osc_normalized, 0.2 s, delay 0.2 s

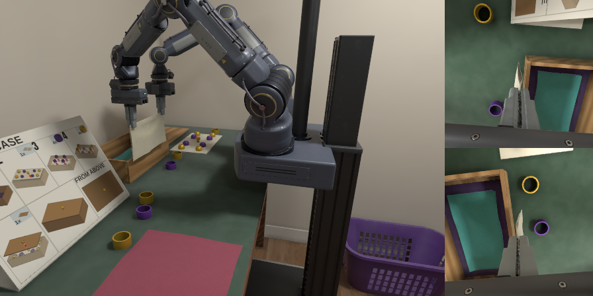R 530 -98 221, 0 1 -100, -100 0 0, 2. L 530 126 221, -1 0 -100, 100 0 -1, 2. Base. Camera -12 990 464, 23 -92 -32, -97 -25 2

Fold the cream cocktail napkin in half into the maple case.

[-0.005, 0.003, 0.003, 0.000, 0.000, 0.000, 0.99, -0.005, 0.003, 0.002, 0.000, 0.000, 0.000, 1.00, 0.133, -0.099, 0.001]
